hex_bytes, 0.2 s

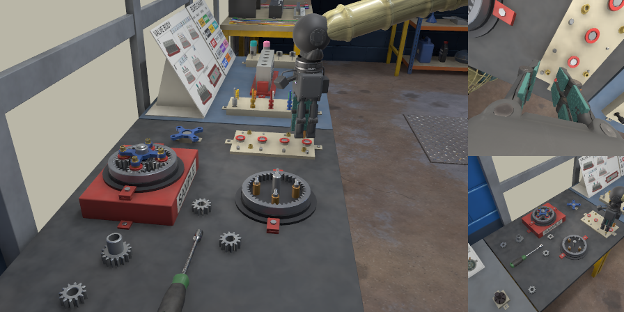R 174 429 954, -1 100 -1, -8 1 100, 34. Base. Camera 509, 0 47 88, 100 0 0

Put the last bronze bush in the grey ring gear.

757A6883A800800800B1C800800800
